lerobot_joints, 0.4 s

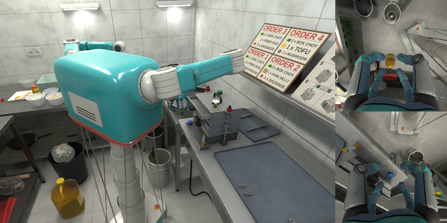R joints 87 46 -94 123 82 -73 46, 343 -140 200, 3 -6 -100, 65 76 -2, 56, tips 0 -35 123, 35 0 123, 0 35 123, -34 0 123. L joints 58 80 -54 126 -89 89 -17, 359 325 275, 0 0 -100, 24 -97 0, 40, tips 0 26 123, 26 0 123, 0 -27 123, -27 0 123. Torso joints 607. Base. Camera -446 -636 746, 69 51 -52, 58 -81 -2
{"right_j1.pos": 87.4, "right_j2.pos": 45.6, "right_j3.pos": -93.7, "right_j4.pos": 122.6, "right_j5.pos": 82.4, "right_j6.pos": -73.4, "right_j7.pos": 45.7, "right_grip.pos": 44, "right_thumb_x.pos": 0.0, "right_thumb_y.pos": -34.9, "right_thumb_z.pos": 123.1, "right_index_x.pos": 34.6, "right_index_y.pos": 0.0, "right_index_z.pos": 122.7, "right_middle_x.pos": 0.0, "right_middle_y.pos": 34.6, "right_middle_z.pos": 122.9, "right_ring_x.pos": -34.5, "right_ring_y.pos": 0.0, "right_ring_z.pos": 123.1, "left_j1.pos": 58.1, "left_j2.pos": 80.0, "left_j3.pos": -54.3, "left_j4.pos": 126.1, "left_j5.pos": -88.6, "left_j6.pos": 89.0, "left_j7.pos": -17.1, "left_grip.pos": 31, "left_thumb_x.pos": 0.0, "left_thumb_y.pos": 26.3, "left_thumb_z.pos": 122.9, "left_index_x.pos": 26.4, "left_index_y.pos": 0.0, "left_index_z.pos": 122.8, "left_middle_x.pos": 0.0, "left_middle_y.pos": -26.7, "left_middle_z.pos": 123.3, "left_ring_x.pos": -26.7, "left_ring_y.pos": 0.0, "left_ring_z.pos": 123.4, "t1.pos": 607.0, "forward.pos": 0.0, "left.pos": 0.0, "turn_left.pos": 0.0}

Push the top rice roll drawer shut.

{"right_j1.pos": 86.2, "right_j2.pos": 50.1, "right_j3.pos": -93.9, "right_j4.pos": 118.0, "right_j5.pos": 83.6, "right_j6.pos": -72.2, "right_j7.pos": 36.4, "right_grip.pos": 44, "right_thumb_x.pos": 0.0, "right_thumb_y.pos": -35.1, "right_thumb_z.pos": 123.1, "right_index_x.pos": 34.7, "right_index_y.pos": 0.0, "right_index_z.pos": 122.6, "right_middle_x.pos": 0.0, "right_middle_y.pos": 34.5, "right_middle_z.pos": 122.3, "right_ring_x.pos": -34.4, "right_ring_y.pos": 0.0, "right_ring_z.pos": 123.2, "left_j1.pos": 58.2, "left_j2.pos": 79.9, "left_j3.pos": -54.4, "left_j4.pos": 126.1, "left_j5.pos": -88.6, "left_j6.pos": 89.0, "left_j7.pos": -17.1, "left_grip.pos": 31, "left_thumb_x.pos": 0.0, "left_thumb_y.pos": 26.7, "left_thumb_z.pos": 122.4, "left_index_x.pos": 27.5, "left_index_y.pos": 0.0, "left_index_z.pos": 122.7, "left_middle_x.pos": 0.0, "left_middle_y.pos": -26.6, "left_middle_z.pos": 123.3, "left_ring_x.pos": -26.6, "left_ring_y.pos": 0.0, "left_ring_z.pos": 123.4, "t1.pos": 607.1, "forward.pos": -0.2, "left.pos": 0.0, "turn_left.pos": 0.0}
